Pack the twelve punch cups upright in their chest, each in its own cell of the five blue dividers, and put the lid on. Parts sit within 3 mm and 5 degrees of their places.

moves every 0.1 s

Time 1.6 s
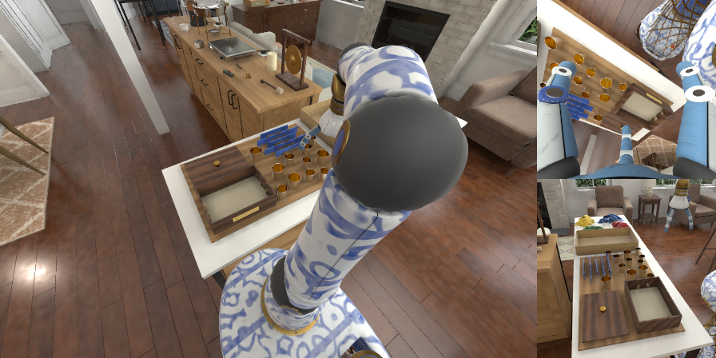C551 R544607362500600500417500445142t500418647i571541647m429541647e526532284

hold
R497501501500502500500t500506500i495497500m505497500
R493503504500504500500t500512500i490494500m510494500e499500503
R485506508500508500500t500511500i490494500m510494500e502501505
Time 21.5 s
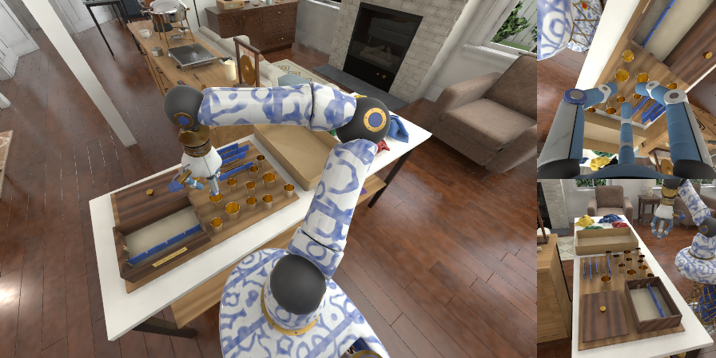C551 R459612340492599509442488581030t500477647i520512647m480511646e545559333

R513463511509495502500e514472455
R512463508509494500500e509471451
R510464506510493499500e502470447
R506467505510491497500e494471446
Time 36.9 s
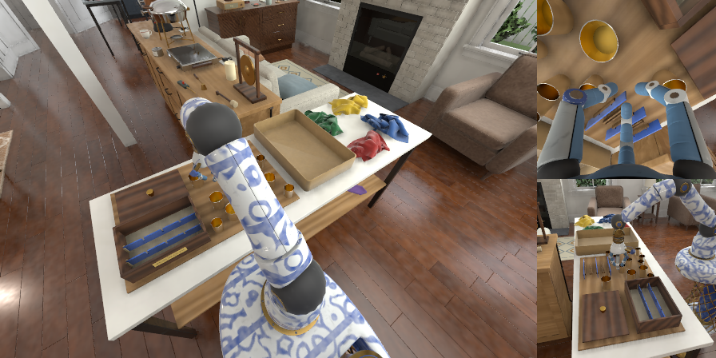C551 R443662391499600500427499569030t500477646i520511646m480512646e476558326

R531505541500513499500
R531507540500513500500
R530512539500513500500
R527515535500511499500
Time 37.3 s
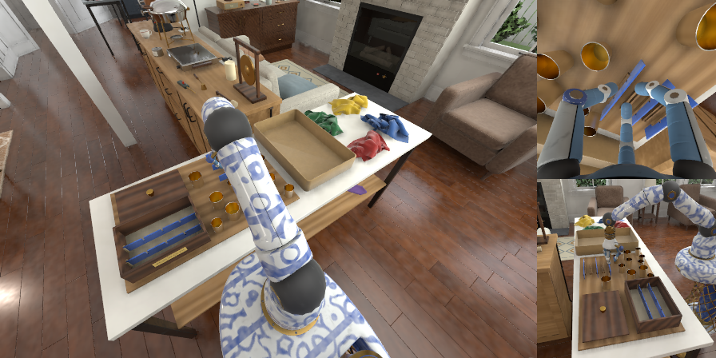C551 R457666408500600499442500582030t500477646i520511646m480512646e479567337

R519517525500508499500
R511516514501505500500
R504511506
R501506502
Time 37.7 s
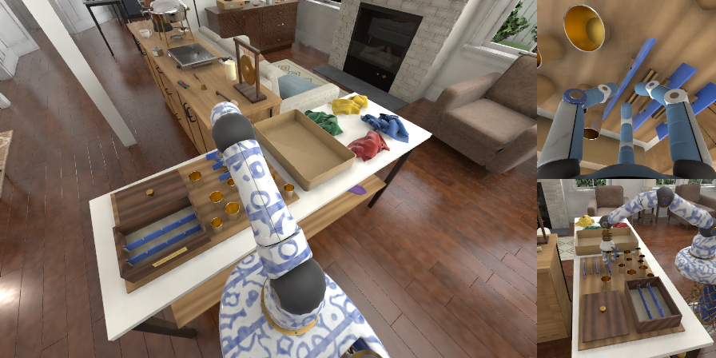C551 R461672414500600500447500585030t500477646i520511646m480512646e480574343

R500502500
hold
hold
R500500500
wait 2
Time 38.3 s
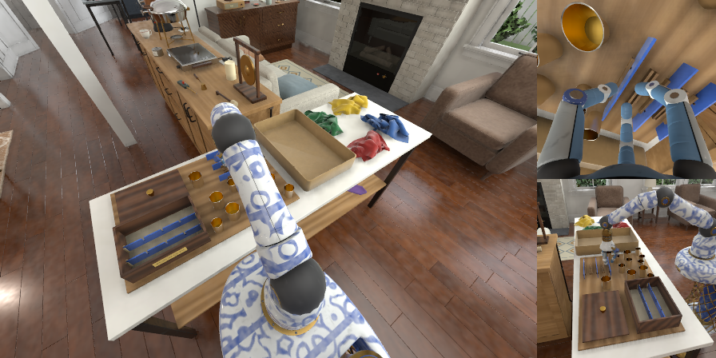C551 R461672414500600500447500585030t500477646i520511646m480512646e480574343

R501506499t500502500i499499500m502499500
R501512499t500505500i497498500m503498500
R501514500m503498500
R501512500t500505500i496498500m504498500
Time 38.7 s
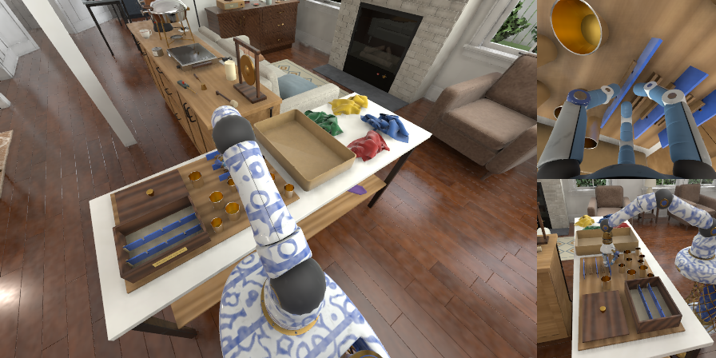C551 R462677414500600500447500585023t500482646i517510646m483510646e480576344

R500506500t500505500i496498500m504498500
R500502500t500505500m504498500
Rt500505500i496498500m504498500
Rt500505500i496498500m504498500
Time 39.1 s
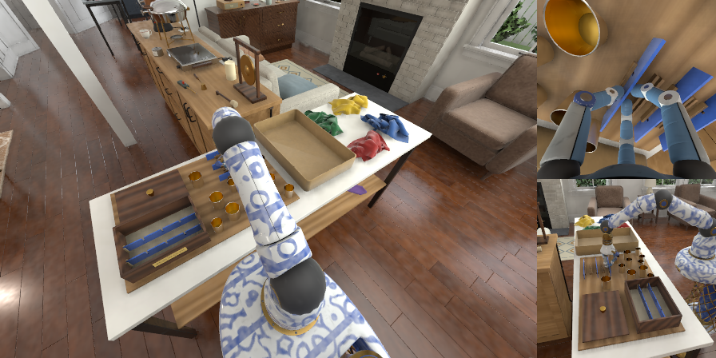C551 R462678414500600500447500585012t500488647i513508646m487508646e480577345

Rt500505500m504498500
Rt500501500i496498500m504497500
R500499500t500499500i501500500m504497500
R500498500i501500500m505496500
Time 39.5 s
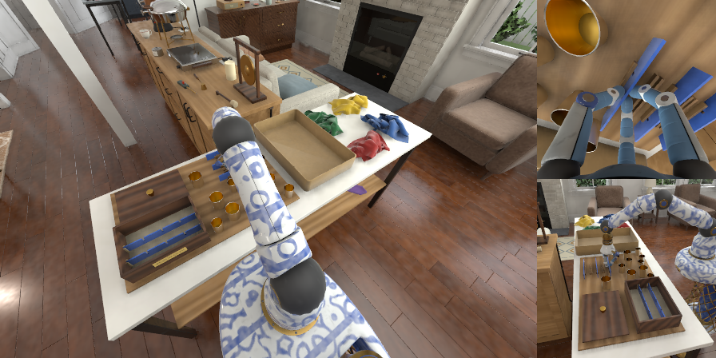C551 R462678414500600500447500585008t500488647i511507647m491506647e480577345

R500492500m505496500
R500484500t500514493i484491491m514491490
R500471499t500527483i470483477m527484475
R498462497500499500500t500534474i465479465m533479462
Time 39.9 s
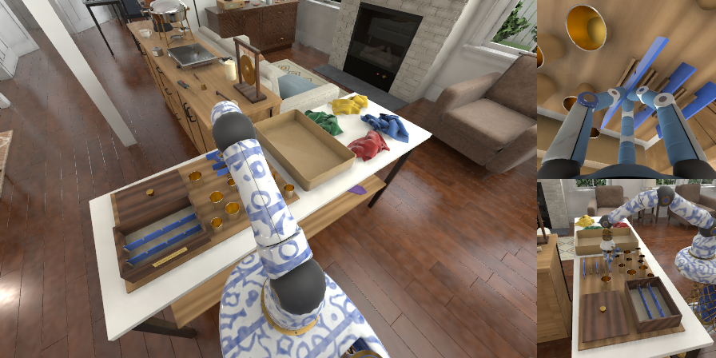C551 R461669414500600500447500585000t500491646i506505644m496505645e481573343

R489463486500494500500t500532475
R479470473500489500500t500531477
R473478464499486499500i468480467
R470486461499484499500
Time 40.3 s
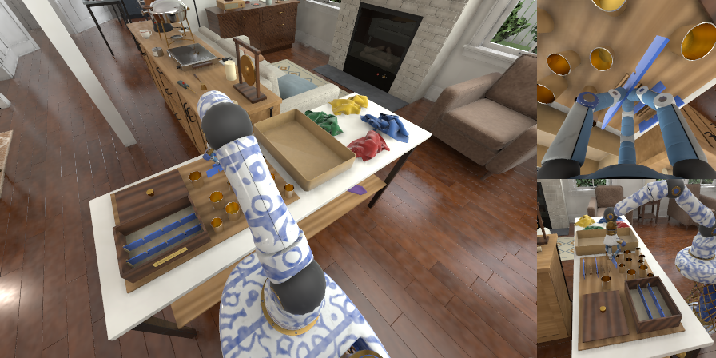C551 R452657402500600500433500574000t500492645i506505644m496505645e480562334

R469492460500483500500
R470494459500484500500
R469495459499484500500
R469497460499483500500
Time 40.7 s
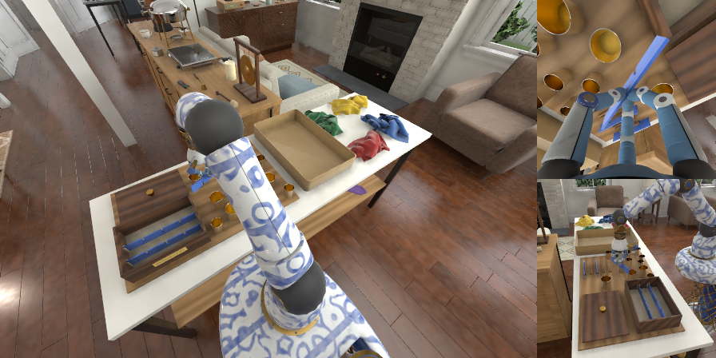C551 R438655384500600501416500555000t500492645i506505644m496505645e477555323

R468498459499483500500
R469498459499483500500
R469499460500483500500
R469500459500484500500
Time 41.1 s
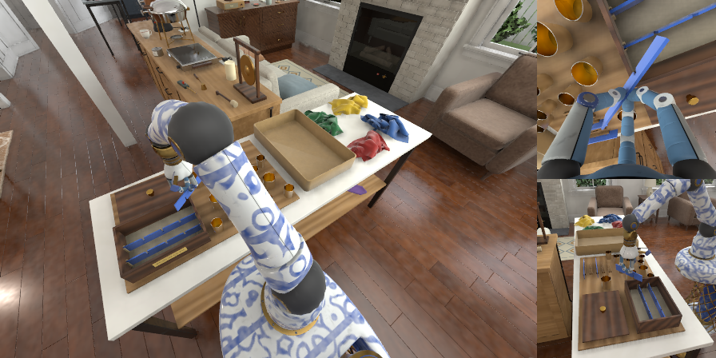C551 R424654366500600501405500531000t500492645i506505644m496505645e474551315

R469500459499483500500e489498483
R469500460499483500500
R469500459499484500500
R469500459500484500500
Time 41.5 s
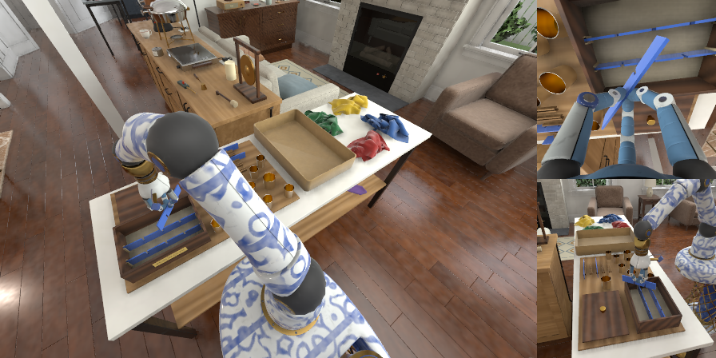C551 R410654348501600500400501507000t500492645i506505644m496505645e469551308

R469500459500483500500
R469500459499483501500
R470501461499484501500
R472501464500485500500
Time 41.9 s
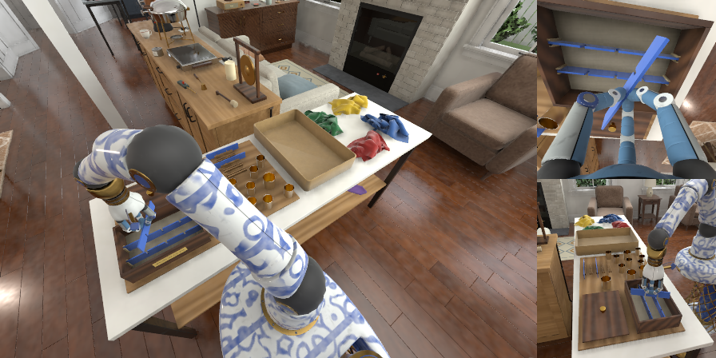C551 R396655330500600500402500481000t500492645i506505644m496505645e463553303

R479501472500488500500
R486501480500492501500
R492501489500495501500
R495500495
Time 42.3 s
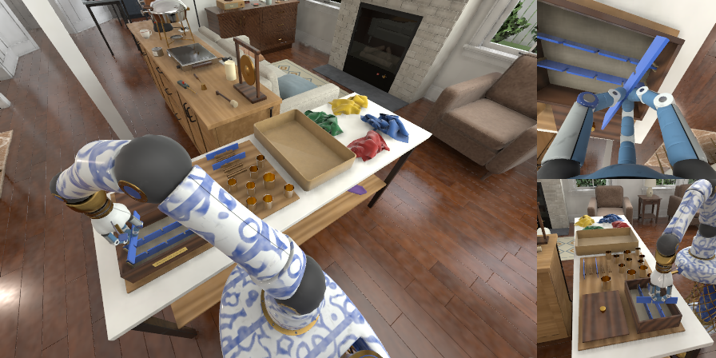C551 R391655323500600500404500470000t500492645i506505644m496505645e460555301

R498500499
hold
R501500500
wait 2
R500506502502500501500
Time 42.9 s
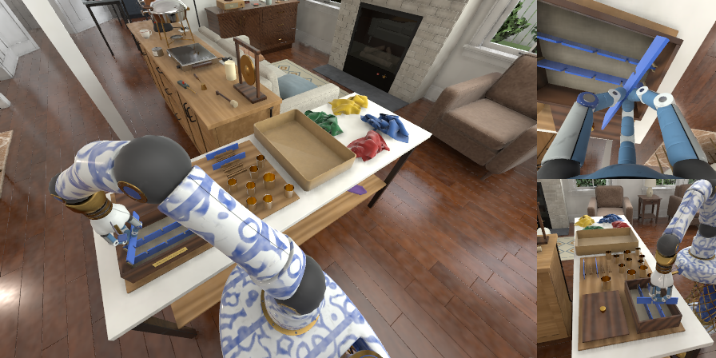C551 R391655322500600500404500470000t500492645i506505644m496505645e460555300

R501512503504500501500
R501514501503499501500
R501513500501497501500
R500509501500495500500
